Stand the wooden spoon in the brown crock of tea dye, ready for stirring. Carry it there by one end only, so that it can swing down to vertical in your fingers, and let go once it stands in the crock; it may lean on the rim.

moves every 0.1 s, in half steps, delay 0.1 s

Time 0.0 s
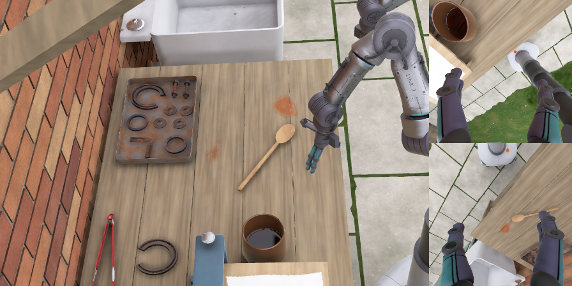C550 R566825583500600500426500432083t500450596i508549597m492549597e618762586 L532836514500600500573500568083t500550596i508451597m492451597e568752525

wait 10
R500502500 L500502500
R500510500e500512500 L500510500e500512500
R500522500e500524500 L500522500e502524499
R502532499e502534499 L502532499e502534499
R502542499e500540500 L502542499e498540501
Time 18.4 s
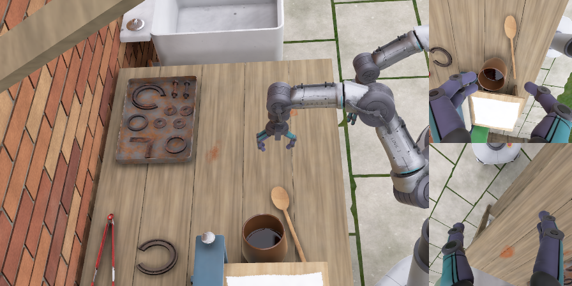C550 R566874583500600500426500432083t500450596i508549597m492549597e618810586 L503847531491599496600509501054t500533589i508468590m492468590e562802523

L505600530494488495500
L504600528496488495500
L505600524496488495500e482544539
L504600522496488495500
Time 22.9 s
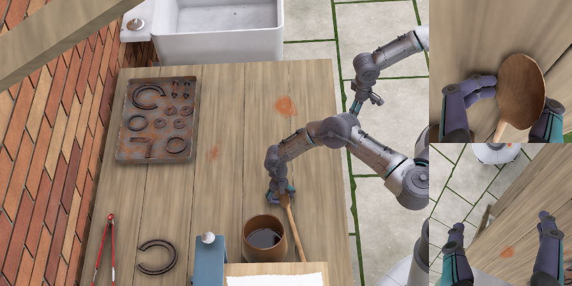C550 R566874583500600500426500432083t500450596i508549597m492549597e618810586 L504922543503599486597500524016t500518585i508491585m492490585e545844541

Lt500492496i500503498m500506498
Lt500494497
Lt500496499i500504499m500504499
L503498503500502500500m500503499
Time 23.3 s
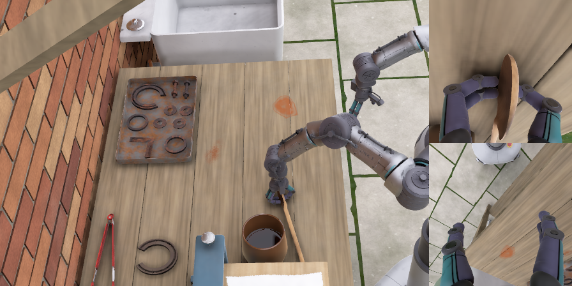C550 R566874583500600500426500432083t500450596i508549597m492549597e618810586 L504922543503599486597500524007t500511582i508493583m492494583e545844541

L513498515500506500500t500498500i500503499m500503499
L524498531502512499500t500497500m500503500
L538498551500522500500i500502499m500504499
L550498565500526500500t500497499i500502500
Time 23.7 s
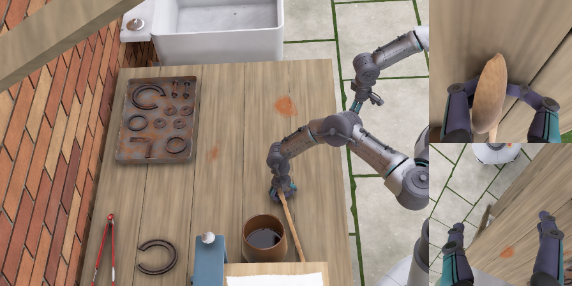C550 R566874583500600500426500432083t500450596i508549597m492549597e618810586 L507922547503599487598500519003t500510582i508496583m492496583e547843542

L554498572500526500500t500497499i500503500m500504499
L551500568500524500500
L543500556500520500500t500496498i500503499m500504498e527500515
L536500544500516500500i500503499m500504498e514496506
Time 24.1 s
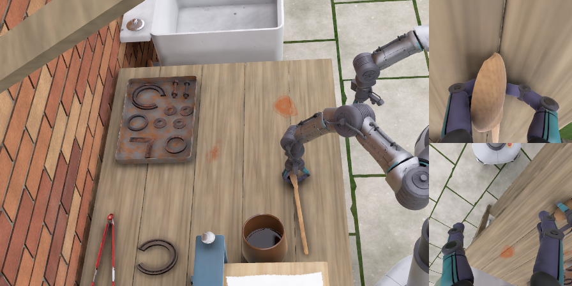C550 R566874583500600500426500432083t500450596i508549597m492549597e618810586 L518922561500599486600500500002t500510583i508496584m492497584e556843549

L524500531500510500500
L514500519500506500500t500497499i500502500m500503499
L507500508t500499500i500501500m500501500
Lt500501500i500499500m500499500
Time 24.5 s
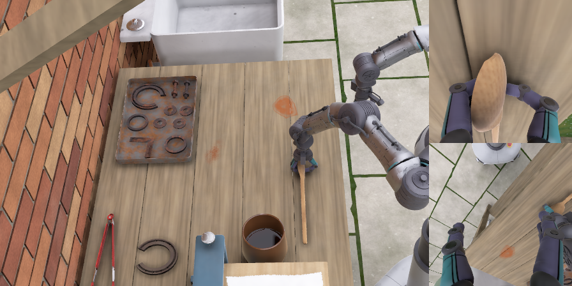C550 R566874583500600500426500432083t500450596i508549597m492549597e618810586 L523922569499599486600500491002t500509583i508496584m492497585e558843550

L502500499e497496497
Lt500501500i500498500m500498500e493496496
Lt500501500
Lt500504500i500496500m500496500
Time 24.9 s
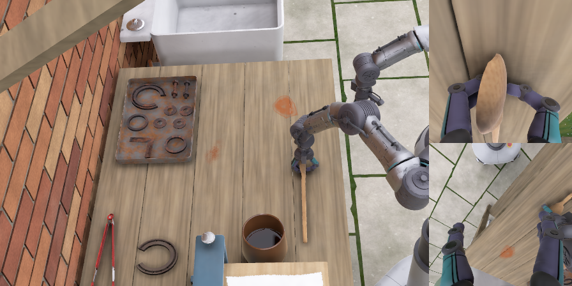C550 R566874583500600500426500432083t500450596i508549597m492549597e618810586 L524922569499599486600500491004t500511583i508495584m492496585e557843550

Lt500507501i500491500m500490500
Lt500510500i500488500m500487500
Lt500511501i500486500m500486500
Lt500512500i500486500m500487500
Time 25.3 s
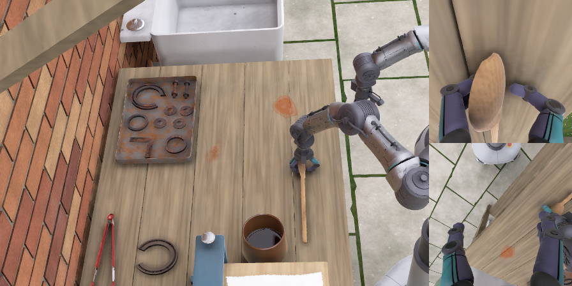C550 R566874583500600500426500432083t500450596i508549597m492549597e618810586 L524922569499599486600500491018t500517584i508488584m492488585e557843550

Lt500512503i500488502m500488501
Lt500512506i500487504m500487504
Lt500509506i500490505m500489505
Li500492504m500493503
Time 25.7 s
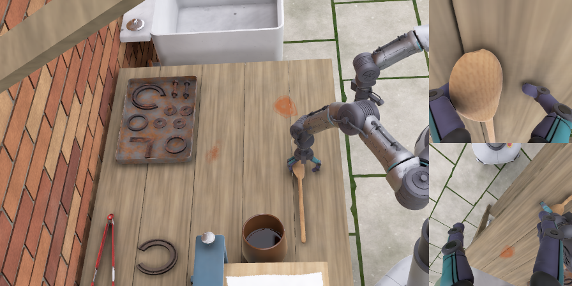C550 R566874583500600500426500432083t500450596i508549597m492549597e618810586 L523922569499599486600500491046t500530586i508473586m492473586e557843550

Lt500507503i500494502
Lt500507502
L504506499t500508502i500495501
L508506498t500508501
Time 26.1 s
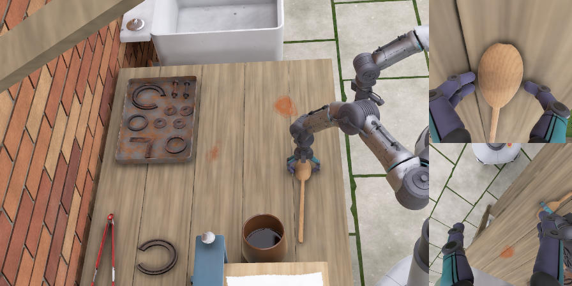C550 R566874583500600500426500432083t500450596i508549597m492549597e618810586 L523921569499599486600500491054t500532589i508467589m492466589e557842549

L510506497t500509501
L510506497500500500500i500499500e495496497
L508506498e497496497
L510506499t500506500i500502500e498498499
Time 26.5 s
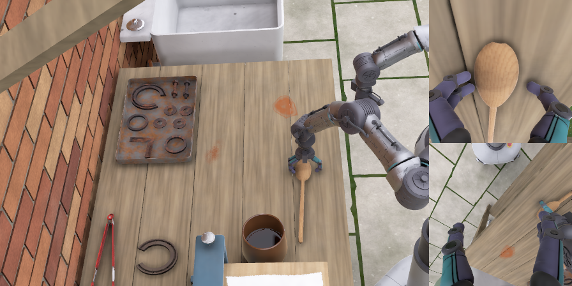C550 R566874583500600500426500432083t500450596i508549597m492549597e618810586 L524921569499599486600500491060t500536590i508463590m492466589e557841549

L512506499t500504500i500503500e500498500
L512506499i500505499e500498500
L512504499t500501500i500507498e502496499
L514502498t500499500i500508499e499494498
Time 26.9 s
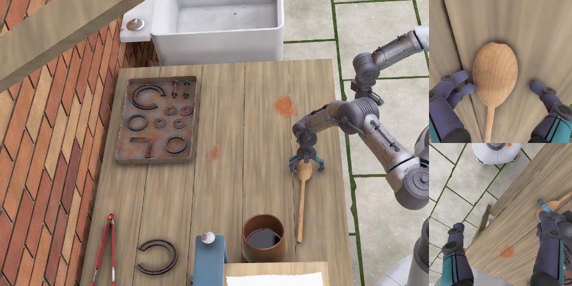C550 R566874583500600500426500432083t500450596i508549597m492549597e618810586 L525921569499599487600500491065t500539589i508460591m492466589e557840549

L516500497t500495500i500508501m500502500e499492498
L518498497t500491500i500512501m500505500e504490499
L516494497t500490500i500515501m500506500e502490499
L514488492e501482496
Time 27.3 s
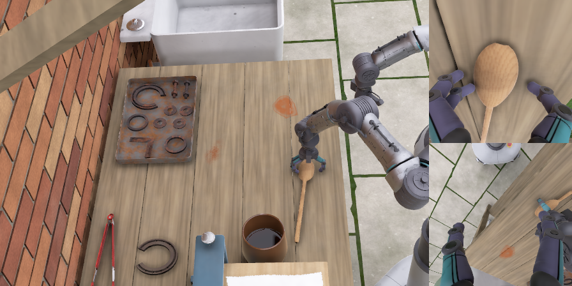C550 R566874583500600500426500432083t500450596i508549597m492549597e618810586 L527921569499599487600500491063t500534589i508454591m492467589e557838548

L510480478
L498478459
L491480434t500508501i500496499m500495500
L487484414498502501500t500505498i500498496m500497498
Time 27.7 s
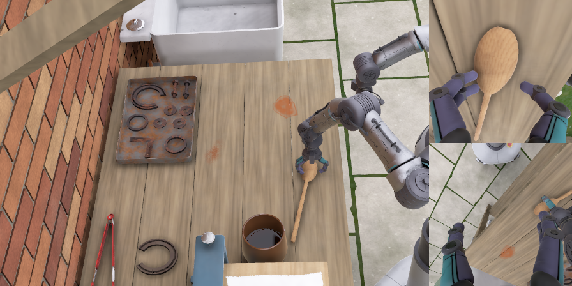C550 R566874583500600500426500432083t500450596i508549597m492549597e618810586 L529917564499599486600500491046t500527589i508470592m492472589e556832546

L485494406498504501500t500501494i500502493m500501495
L485502404498504501500t500494494i500507493m500507495
L485506404498504501500t500492496i500509496m500509497
L485506404498504499500t500491499i500510498m500510499
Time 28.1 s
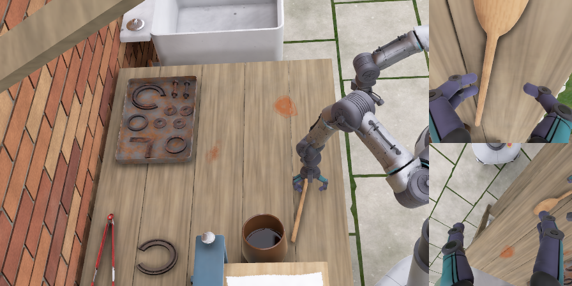C550 R566874583500600500426500432083t500450596i508549597m492549597e618811586 L526916544498599486599500489047t500530585i508471586m492472586e551825539

L485504404498504499500t500492500i500504500m500505500
L484504409498504501500i500505500m500505500
L488504424t500499500
L491504442498502501500i500503500m500502500
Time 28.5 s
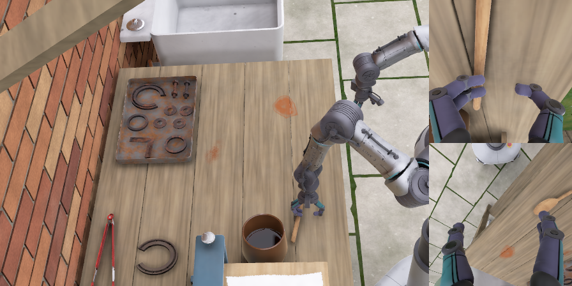C550 R566874583500600500426500432083t500450596i508549597m492549597e618810586 L523917524498599484599500486030t500520584i508479585m492480585e543823528

L493502460t500499500
L495500474t500500499i500502499m500502499
L499500488t500501500i500501500m500500501
Lt500499500i500499500m500499500
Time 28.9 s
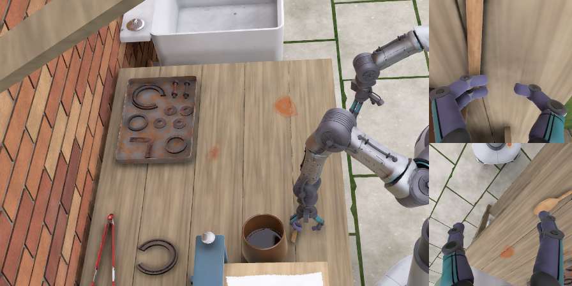C550 R566874583500600500426500432083t500450596i508549597m492549597e618810586 L521918515498599484599500485027t500520584i508482585m492482585e539822523

Li500499500m500499500
hold
L498498501
L492498500498504501500i500501500
L480500502498510501500
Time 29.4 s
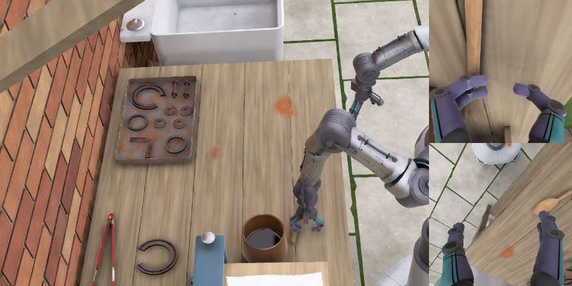C550 R566874583500600500426500432083t500450596i508549597m492549597e618810586 L521918514498599484599500485026t500519584i508481585m492482585e539822522

L466500504500516500500
L461498503500518500500
L471498502498514501500
L484500503498510501500
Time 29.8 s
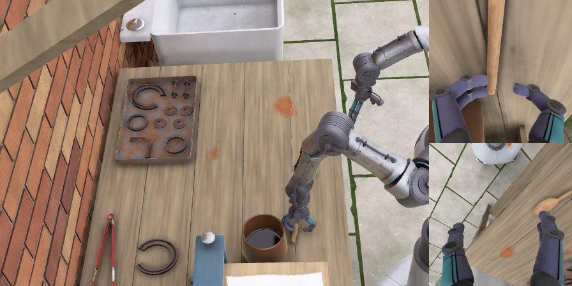C550 R566874583500600500426500432083t500450596i508549597m492549597e618810586 L514918514496599483597500475026t500519584i508482585m492482585e538824521

hold
hold
hold
L500502500
L500506500502500501500
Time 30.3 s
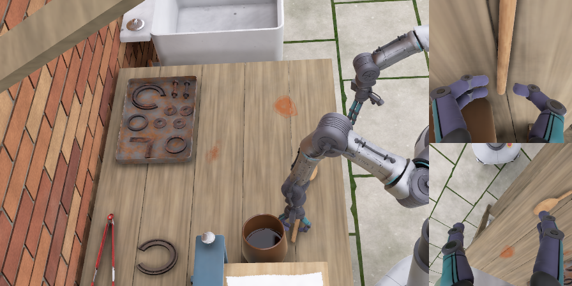C550 R566874583500600500426500432083t500450596i508549597m492549597e618810586 L512918515495598483596500471026t500519584i508482585m492482585e537825521

L500508500
L502508499
L502510499
L500510500
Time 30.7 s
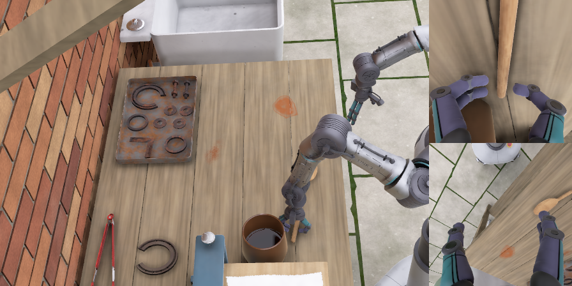C550 R566874583500600500426500432083t500450596i508549597m492549597e618810586 L512919515494598484596501471026t500519584i508482585m492482585e537826521

L500510500
L500510500
L500512500
L500512500
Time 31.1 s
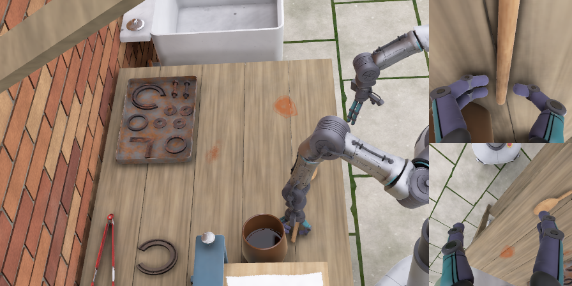C550 R566874583500600500426500432083t500450596i508549597m492549597e618810586 L512922515495598484596500471026t500519584i508482585m492482585e536828522

L502510499
L500498500i500499502
hold
Li500499502
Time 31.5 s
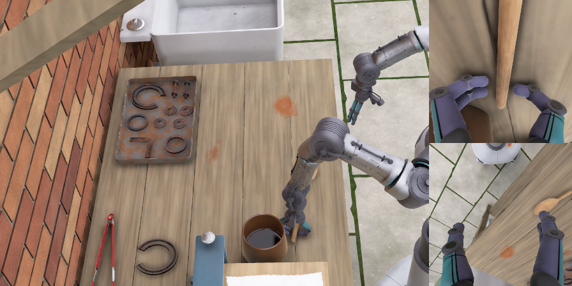C550 R566874583500600500426500432083t500450596i508549597m492549597e618810586 L512923515494599484596501471025t500519584i508483584m492482585e535829522

L502500499
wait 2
Li500499502
Lt500498500i500501501m500502500
L502502499t500495500i500505501m500505500
hold
Lt500496500m500505500
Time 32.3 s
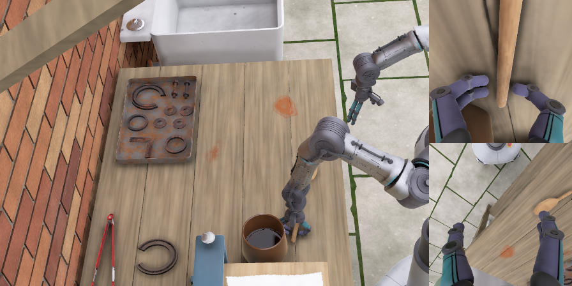C550 R566874583500600500426500432083t500450596i508549597m492549597e618810586 L512922515494599484596501471023t500517584i508483584m492483585e535828522

Li500505500m500505500
Lt500498500i500504501m500505500
Lt500498500i500504501m500505500
Lt500497500i500504501m500505500
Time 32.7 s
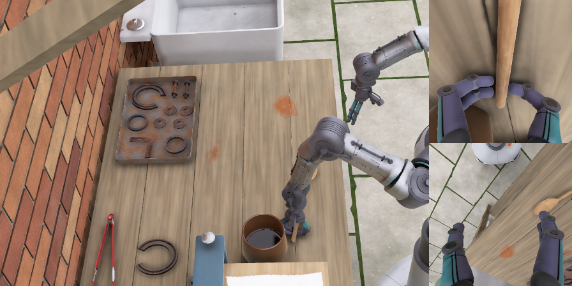C550 R566874583500600500426500432083t500450596i508549597m492549597e618810586 L512923515494599484596501471013t500513584i508488584m492489585e535829522

Lt500496500i500504501m500505500
Lt500501500i500504501m500499500
Lt500499499i500501500m500501499
Lt500497498i500502499m500503498
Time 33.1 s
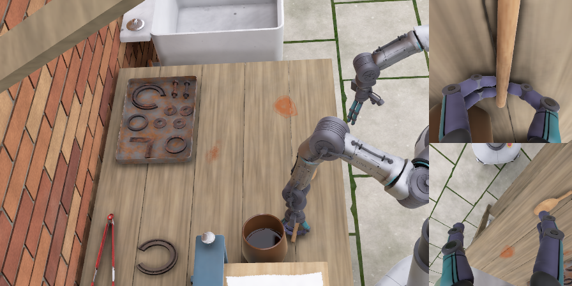C550 R566874583500600500426500432083t500450596i508549597m492549597e618810586 L512922515494599484596501471010t500512585i508491585m492492586e536828522

Lt500494496i500503498m500505497
Lt500493496i500504498m500506497
hold
Lt500494497i500504499
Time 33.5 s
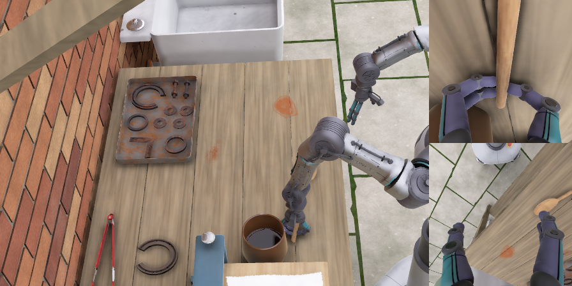C550 R566874583500600500426500432083t500450596i508549597m492549597e618810586 L512923515494599484596501471009t500512584i508491584m492492585e535829522

hold
hold
L499492498
L499484498502498499500
L500472500504498499500
